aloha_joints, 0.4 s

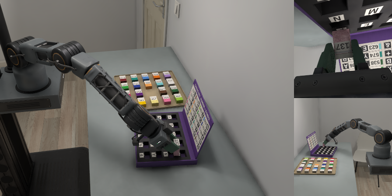R joints 47 70 48 48 38 -73, 613 -463 82, 68 -6 -73, 10 99 1, 33. Torso joints 525. Base. Camera 383 -1138 804, 15 79 -59, 98 -18 2
[0.815, 1.218, 0.839, 0.839, 0.655, -1.279, 0.36, 0.525, 0.000, 0.000, 0.000]

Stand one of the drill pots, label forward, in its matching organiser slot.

[0.804, 1.254, 0.773, 0.809, 0.664, -1.238, 0.32, 0.525, 0.000, 0.000, 0.000]
